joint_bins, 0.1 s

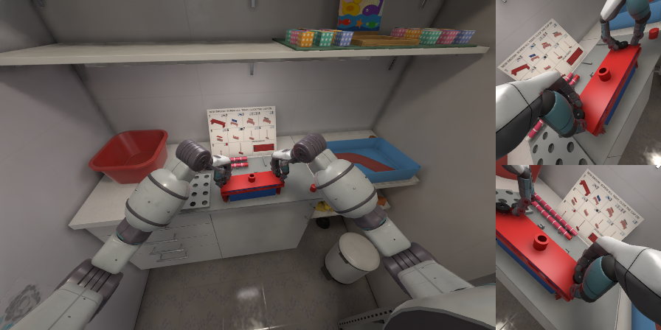R joints 31 37 -20 114 36 -84 16, 644 -234 993, -1 -2 -100, 96 27 -1, 32, tips 22 32 153, 29 85 155, 6 84 154. L joints 41 24 -37 112 33 -85 17, 638 28 995, -1 0 -100, -87 50 1, 32, tips 22 -32 153, 30 -84 155, 5 -84 154. Torso joints 564. Base. Head -8 42. Camera 116 -11 1551, 74 -10 -67, -14 -99 0

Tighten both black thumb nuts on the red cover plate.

134 132 124 118 158 131 87 68 128 128 128 128 128 128 128 128 128 126 118 127 128 98 107 161 68 128 128 128 128 128 128 128 128 128 128 128 128 128 128 128
